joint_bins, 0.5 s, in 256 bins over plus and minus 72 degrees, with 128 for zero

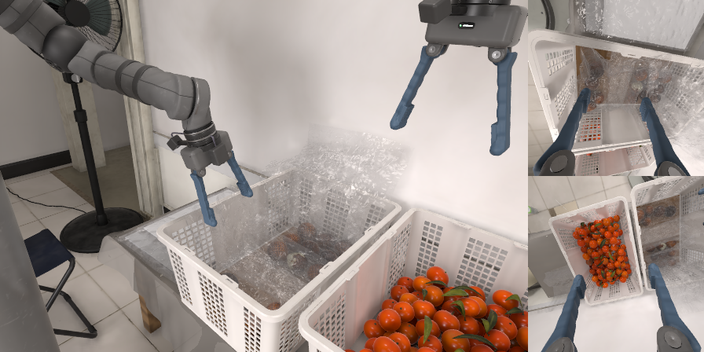R joints 48 68 -46 88 113 -114 58, 503 -517 484, 0 0 -100, 11 99 0, 124. L joints 43 2 -88 79 55 -82 15, 430 -140 244, 24 -18 -95, 97 0 24, 99. Camera -20 -623 624, 69 59 -42, 66 -75 3

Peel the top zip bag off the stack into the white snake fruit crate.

128 128 128 128 128 128 128 255 134 133 133 149 141 107 142 255
